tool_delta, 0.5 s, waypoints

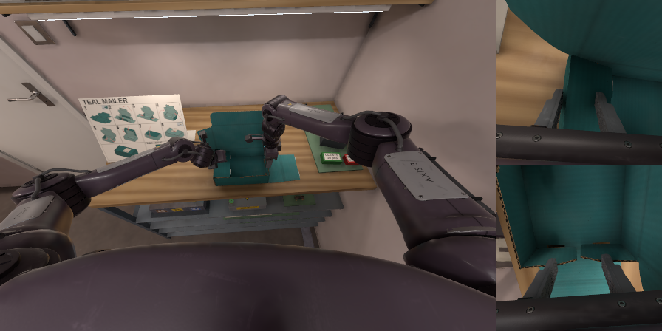R 87 652 439, -1 100 0, -9 -1 100, 59. L -138 650 440, 7 85 52, 99 -13 8, 42. Base. Head 3 58. Camera 732, 0 85 53, 100 0 0

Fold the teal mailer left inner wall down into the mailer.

R496498490500500504460 L484484530523508515473 B500500500
